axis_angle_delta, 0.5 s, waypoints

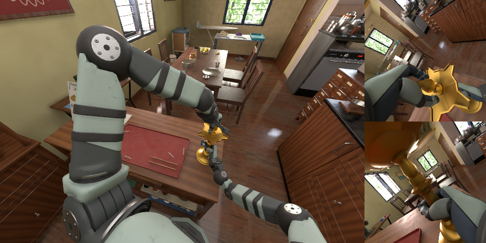R 523 161 955, 17 99 -2, 99 -17 2, 0, tips 12 40 102, 17 43 106, 4 37 103, -10 38 102. L 514 123 1115, -1 1 -100, -99 10 1, 43, tips 12 -12 105, 20 -67 105, 5 -67 105, -9 -34 55. Base. Head 33 46. Camera 122 45 1548, 58 37 -72, 54 -84 0

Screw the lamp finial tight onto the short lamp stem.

right position: 0.0 -0.1 0.0; thumb: 0.2 1.3 -0.7; index: -0.1 -1.5 -0.7; middle: 0.0 -0.2 -0.1; ring: 0.0 0.0 0.0
left position: 0.1 -0.1 0.2; rotation: 0.01 -0.02 1.00 60.8; gripper: 4.3; thumb: 0.0 0.0 0.0; index: 0.0 0.0 0.0; middle: 0.0 -0.1 -0.1; ring: 0.0 0.0 -0.1
base: 0.0 0.0 0.0
